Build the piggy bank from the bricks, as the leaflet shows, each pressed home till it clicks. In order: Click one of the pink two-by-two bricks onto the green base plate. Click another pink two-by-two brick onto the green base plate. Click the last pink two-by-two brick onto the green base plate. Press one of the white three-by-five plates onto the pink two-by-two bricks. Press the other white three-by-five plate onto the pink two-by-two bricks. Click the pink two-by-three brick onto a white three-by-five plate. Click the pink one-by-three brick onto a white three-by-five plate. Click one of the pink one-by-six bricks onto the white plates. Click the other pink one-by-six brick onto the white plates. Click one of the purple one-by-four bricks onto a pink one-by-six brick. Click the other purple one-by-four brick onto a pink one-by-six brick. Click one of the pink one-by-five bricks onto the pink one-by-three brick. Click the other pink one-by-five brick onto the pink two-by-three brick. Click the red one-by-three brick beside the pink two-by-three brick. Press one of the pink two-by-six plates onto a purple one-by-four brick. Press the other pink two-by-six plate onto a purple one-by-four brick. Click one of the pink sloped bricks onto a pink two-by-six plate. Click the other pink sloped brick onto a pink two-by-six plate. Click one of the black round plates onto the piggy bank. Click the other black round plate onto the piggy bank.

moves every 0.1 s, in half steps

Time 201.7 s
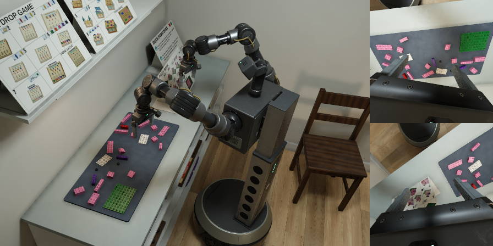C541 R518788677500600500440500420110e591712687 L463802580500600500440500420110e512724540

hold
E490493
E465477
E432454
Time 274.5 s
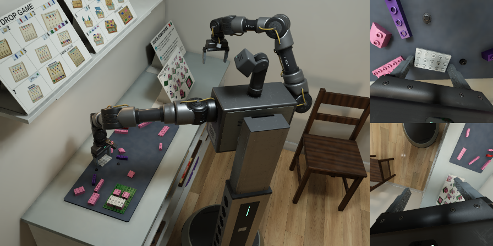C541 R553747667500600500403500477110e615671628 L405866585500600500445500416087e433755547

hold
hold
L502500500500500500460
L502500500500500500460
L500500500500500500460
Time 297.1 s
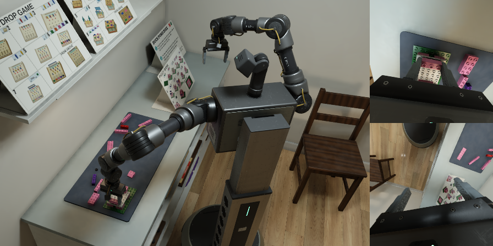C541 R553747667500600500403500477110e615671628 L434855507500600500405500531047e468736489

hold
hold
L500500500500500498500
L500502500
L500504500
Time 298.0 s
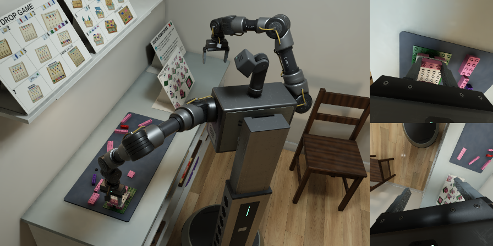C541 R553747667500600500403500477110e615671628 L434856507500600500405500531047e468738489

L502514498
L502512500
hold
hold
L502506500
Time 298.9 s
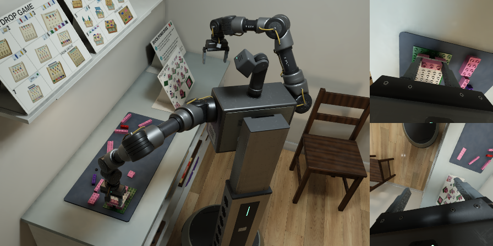C541 R553747667500600500403500477110e615671628 L435857507500600500405500531056e468738489

L500496502
L500486502
L500474502
L500464508
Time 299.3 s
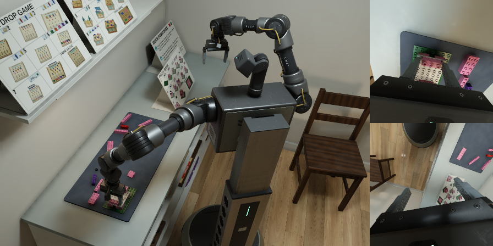C541 R553747667500600500403500477110e615671628 L434854507501600500405500531056e468736489

L499460520500500500494
L499472538
L498490556500502500484
L495502576
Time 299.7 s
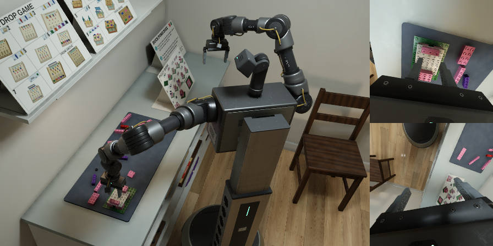C541 R553747667500600500403500477110e615671628 L434849515500600500405500531039e467732491

L495506592500502500490e459518533
L494506606500504500500e450524542
L494504610e446524550
L496504614500504500500e442526562
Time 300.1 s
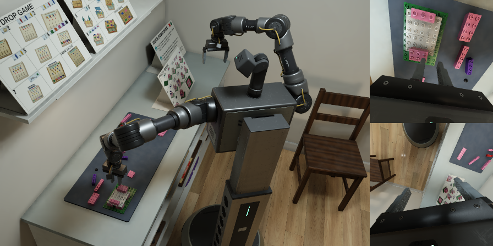C541 R553747667500600500403500477110e615671628 L433850535500600500406500533029e457736500

L494506616e442528568
L494506614500502500500e446534568
L494506614500502500500
L494506614500504500500
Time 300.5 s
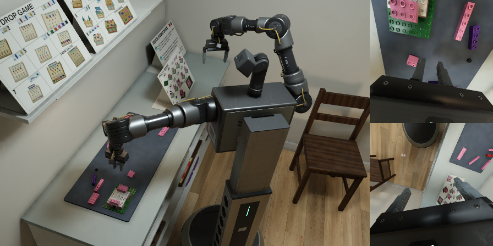C541 R553747667500600500403500477110e615671628 L431851559500600500406500535029e445742514

L496506614500504500500
L496504612
L494504614500502500500
L494506612500504500500
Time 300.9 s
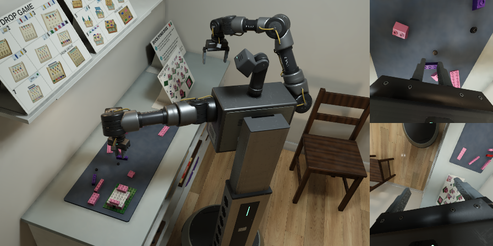C541 R553747667500600500403500477110e615671628 L430852583501600500407501537029e437749533

L494506616
L496506614500504502500
L496504614
L496504614500502500500
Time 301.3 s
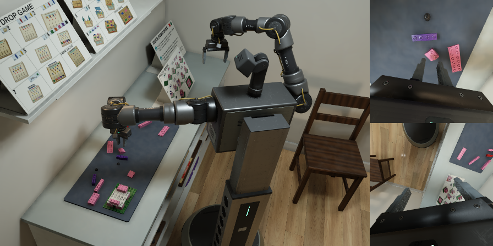C541 R553747667500600500403500477110e615671628 L429853607500600500408500539029e432756553

L494504614500502500500
L494504614500504500500e506520606
L494506614e512514612
L494504614500504502500
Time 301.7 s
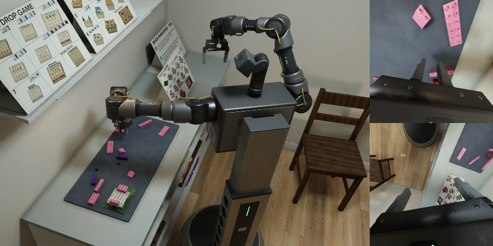C541 R553747667500600500403500477110e615671628 L428855631501600500409501541029e433761576

L494504614
L496504614
L494506612502502502500
L494506602502504502500
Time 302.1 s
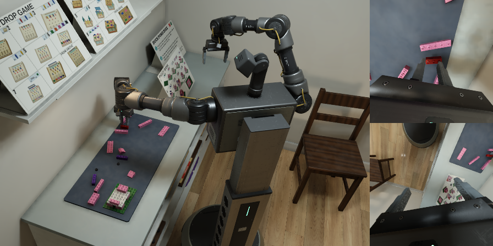C541 R553747667500600500403500477110e615671628 L427856655501600500410501543029e441764601

L495506590
L495506574500502500500
L496508558
L497510540
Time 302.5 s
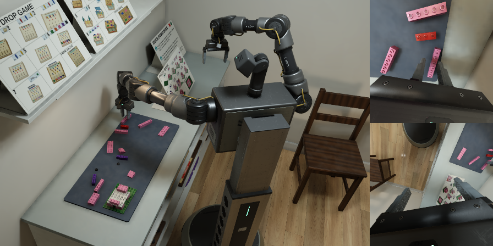C541 R553747667500600500403500477110e615671628 L426857671501600500410501544029e455767622

L497512522
L498512510500500502500
L498510502
hold
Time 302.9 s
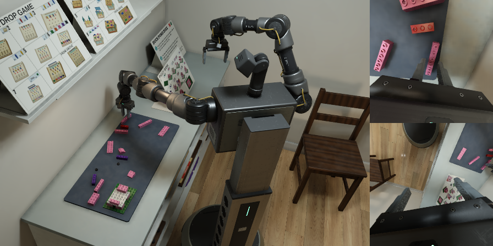C541 R553747667500600500403500477110e615671628 L425859674501600500410501545029e462770629

L500502500
hold
hold
hold
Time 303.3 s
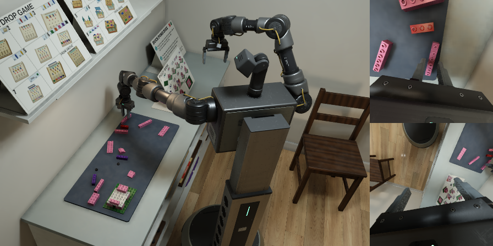C541 R553747667500600500403500477110e615671628 L425859674500600500410500545029e463770630

hold
L500512500
L500524500
L502526500
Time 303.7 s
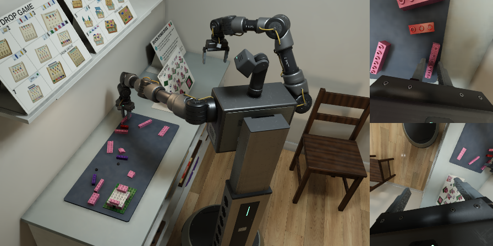C541 R553747667500600500403500477110e615671628 L425863674500600500410501544029e465773631

L502520502
hold
L500504498500502500500
L498500500
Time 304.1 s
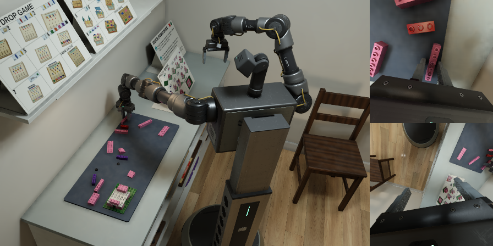C541 R553747667500600500403500477110e615671628 L426865674501600500411501545029e466775632

L500500500500500500471
hold
hold
hold
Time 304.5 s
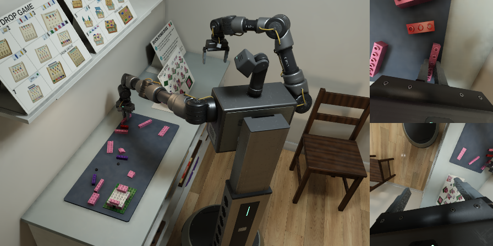C541 R553747667500600500403500477110e615671628 L426865674501600500411501545015e467775632

hold
hold
L500492500e486488492
L500478500e473472481
L500466494e453458466
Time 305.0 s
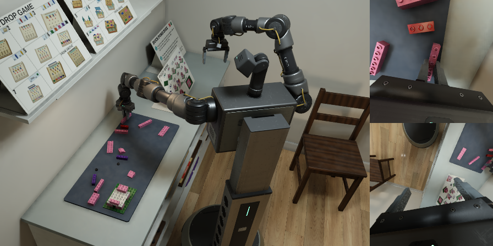C541 R553747667500600500403500477110e615671628 L425862674500600500411500545015e464772630

L503458484e440454448
L505462466e430464430
L506474448500498500500
L508488430
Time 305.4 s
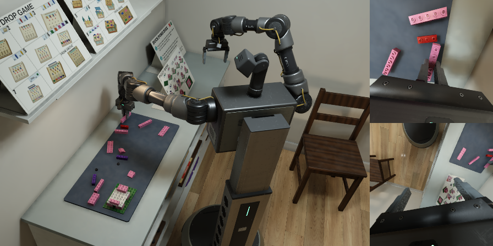C541 R553747667500600500403500477110e615671628 L426856666499600500410500544015e450765616

L511494412
L516494396500498498500
L516492386500496498500
L516492382
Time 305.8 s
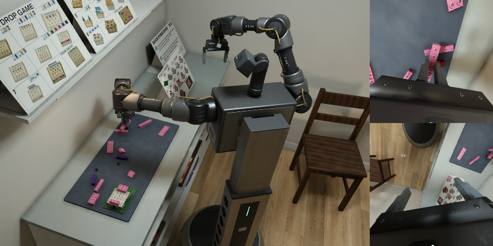C541 R553747667500600500403500477110e615671628 L429854645499600500409499542015e437763592

L516494380498496498500
L516494382
L518496383500498498500
L518496383500498498500
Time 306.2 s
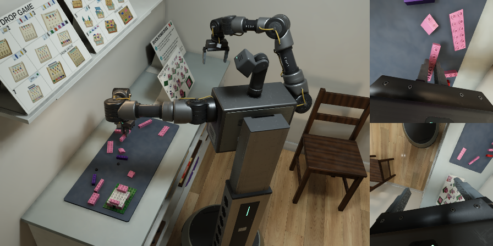C541 R553747667500600500403500477110e615671628 L432853620499600501409499541015e432759568

L516494382500496498500
L516492380498496498500
L516492382498496498500
L516494382
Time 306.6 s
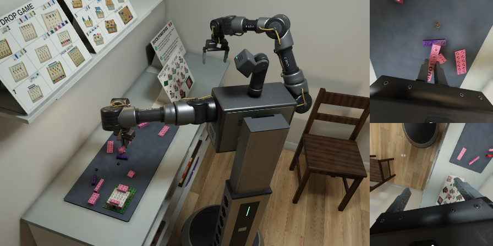C541 R553747667500600500403500477110e615671628 L435851596500600500408500538015e433753546

L514494382500498500500e524464397
L516492382500496500500e532464401
L516492386e537462405
L516492382500496498500e545460404
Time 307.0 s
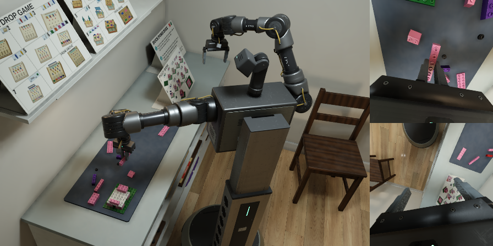C541 R553747667500600500403500477110e615671628 L438850572500600500407500536015e440745525

L514494384e551462408
L514492384500496500500e557464412
L514492382
L514492382500496500500
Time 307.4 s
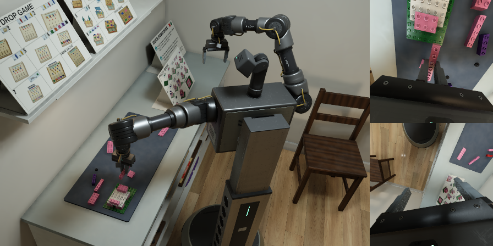C541 R553747667500600500403500477110e615671628 L441849547500600500406500534015e451737506

L516492384
L516492388500496500500e572474431
L514492396
L511496410
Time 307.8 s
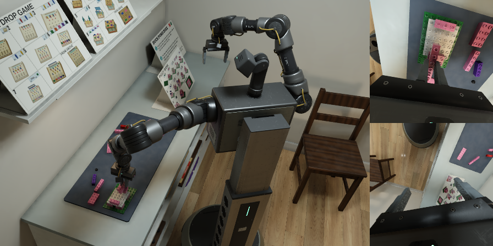C541 R553747667500600500403500477110e615671628 L444847524500600500405500532015e466731492

L509502426498498500500
L508514446
L503530468
L501536484
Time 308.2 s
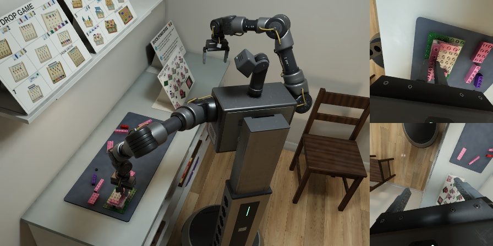C541 R553747667500600500403500477110e615671628 L446851515500600500405500531015e472731488

L500530494
L500520498
hold
hold
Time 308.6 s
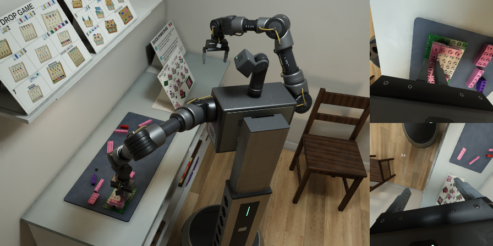C541 R553747667500600500403500477110e615671628 L445855514500600500405500531015e470735488

L502500500
L502500500
hold
hold
L498500502
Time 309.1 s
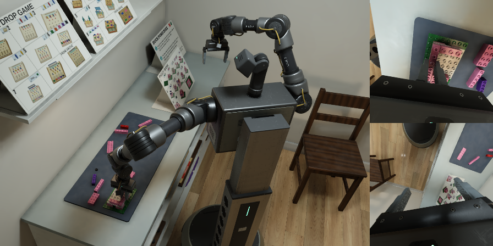C541 R553747667500600500403500477110e615671628 L446855514500600500405500531015e470735488

L498502502
L498502502
L500502502
L500502502
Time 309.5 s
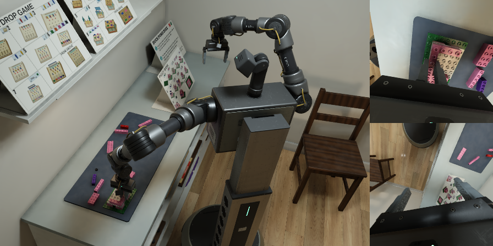C541 R553747667500600500403500477110e615671628 L445856515500600500405500531015e470736488

L500506500e504510494
L500508500
L500512500
L500516500
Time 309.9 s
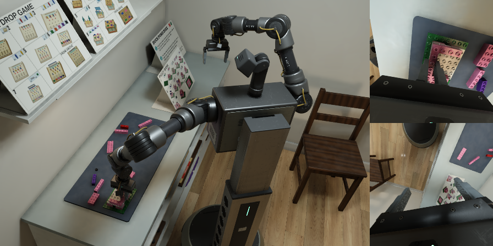C541 R554747667500600500403500477110e615671628 L445856515500600500405500531015e470737487

L500520500
hold
L500516500
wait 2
L500508500
L500502500502500498510
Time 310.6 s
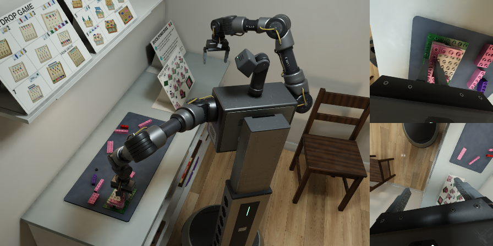C541 R554747667500600500403500477110e615671628 L445857515500600500405500531015e470738487

L500500500502500498509
hold
L500500500500500500500
hold
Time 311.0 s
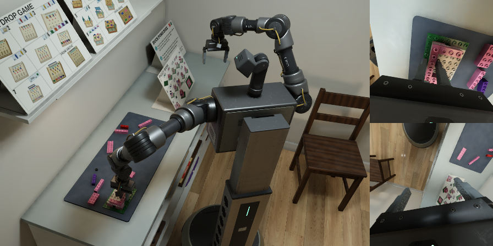C541 R553747667500600500403500477110e615671628 L445857515500600500405500531024e470737487

L500488500
L500474502
L502462508
L505460520
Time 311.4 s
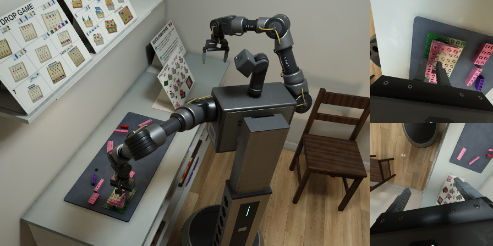C541 R553747667500600500403500477110e615671628 L445852515500600500405500531024e471734487

L505472536500504500500
L504490552500506500504
L505502572500508500500
L505506586500508500506e451520538
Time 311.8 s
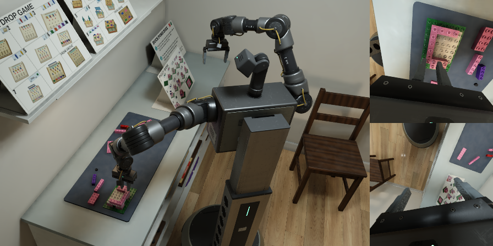C541 R553747667500600500403500477110e615671628 L446849525500600500406500535028e466732491

L506506600500510500500e442526548
L510506608500510500500e436526558
L510506610500512500500e431530572
L510506612500512500500e431532582
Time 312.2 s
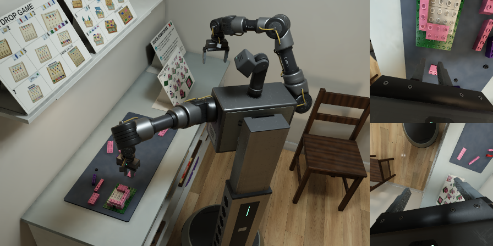C541 R553747667500600500403500477110e615671628 L448850547500600500409500542030e453737504

L508506612500510500500e437538584
L510506612500510500500
L510506612500512500500
L510506610500512500500
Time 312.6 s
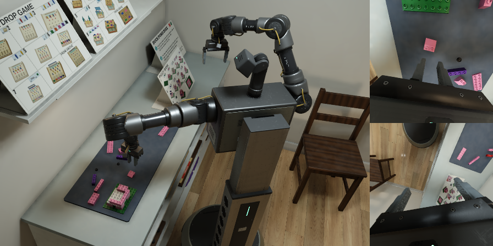C541 R553747667500600500403500477110e615671628 L449852571500600500413500549030e441745523

L510506610500512500500
L510506610500510500500
L508506612500510500500
L508506610500512500500
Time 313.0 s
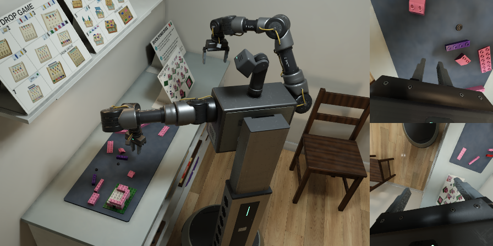C541 R553747667500600500403500477110e615671628 L451853594500600500417500555030e434754544

L510504612500512500500
L510504610500512500500e494522606
L510506612502510500500
L508506612502510502500
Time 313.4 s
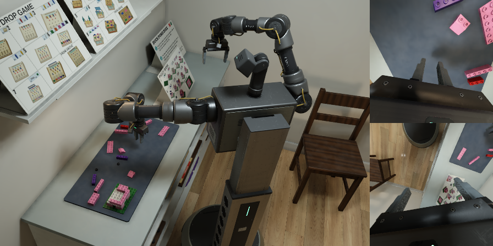C541 R553747667500600500403500477110e615671628 L453854617501600500422500562030e432759567

L510506610500512502500
L510504610500512500500
L510504610500510500500
L508506606500510500500
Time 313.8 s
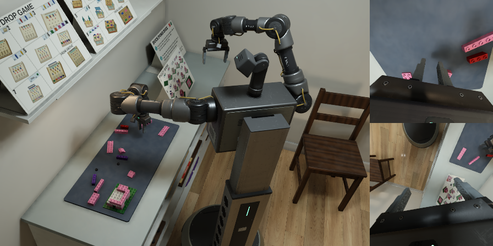C541 R553747667500600500403500477110e615671628 L455855641501600500427501568030e436763588

L509504598502510500500
L507504588502510502500
L506506570500508502500e532500567
L504508554
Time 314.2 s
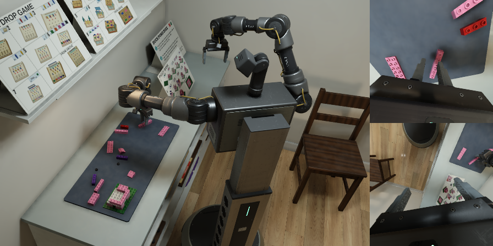C541 R553747667500600500403500477110e615671628 L456857659500600499432501573030e443765605

L503510536502502500500
L503514518502502500500
L500512506
L500508502
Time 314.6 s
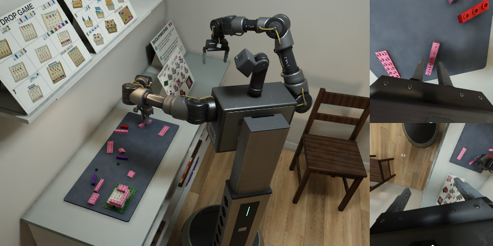C541 R553747667500600500403500477110e615671628 L457859664501600500433500574030e446766610

hold
hold
hold
L500512500
